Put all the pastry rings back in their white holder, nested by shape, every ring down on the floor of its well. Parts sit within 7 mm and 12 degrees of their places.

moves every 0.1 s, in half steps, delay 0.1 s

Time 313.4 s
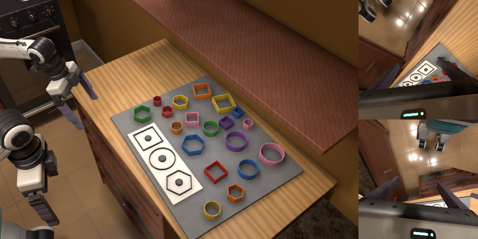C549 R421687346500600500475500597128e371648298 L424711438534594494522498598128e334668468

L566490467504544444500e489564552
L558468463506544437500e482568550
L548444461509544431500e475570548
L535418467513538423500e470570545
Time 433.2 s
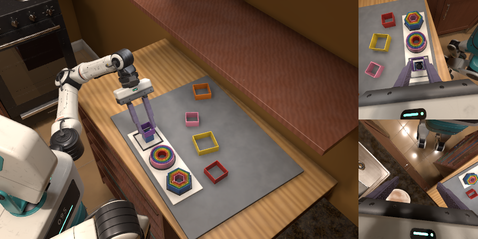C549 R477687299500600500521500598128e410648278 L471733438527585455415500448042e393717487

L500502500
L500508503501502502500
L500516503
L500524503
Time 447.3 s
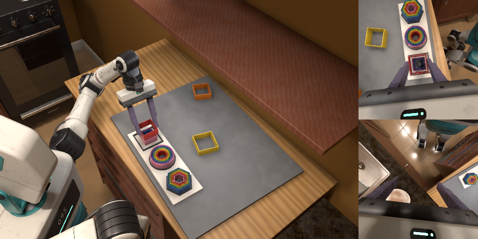C549 R477687299500600500521500598128e410648279 L471735439520593468415500448058e412725488

L502528499
L500532500
L500534500500500500509
L500524500
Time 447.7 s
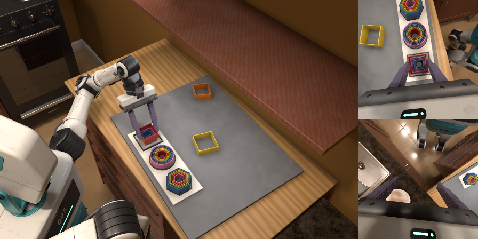C549 R477687299500600500521500598128e410648279 L471742438520593468414500448058e407728488

L500510500
hold
hold
hold
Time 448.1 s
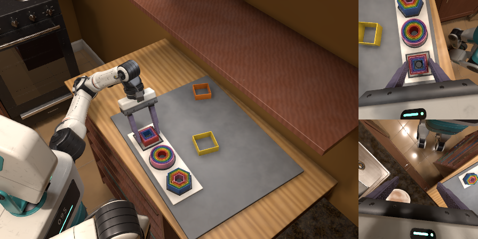C549 R477687299500600500521500598128e410648279 L471744438520593468414500448067e406728488

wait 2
L500474500
L503450503500500500510
L512462514500494500500
L525486529500484500500
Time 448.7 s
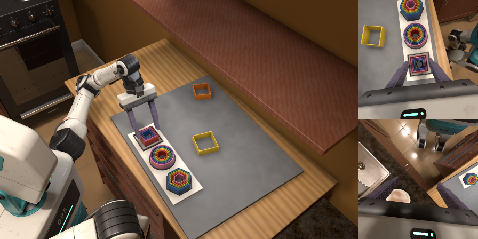C549 R477687298500600500521500598128e410648279 L472737439520593468415501448067e410726488

L538498544500476500500
L548500556500470500500e510500499
L554500562500466500500
L555500564500466500500
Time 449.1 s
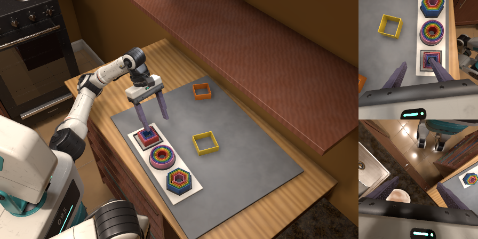C549 R477687299500600500521500598128e410648279 L482736451526593473429500430077e413725488

L555500564500466500500
L556500565502464499500
L556500565502464499500
L556500565502464499500
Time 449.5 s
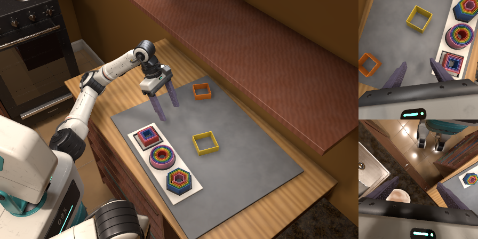C549 R477687299500600500521500598128e410648279 L493736464531593479447499415077e415723488

L556500565502464499500
L556500565502466499500
L556500565502466499500
L555500564502464499500
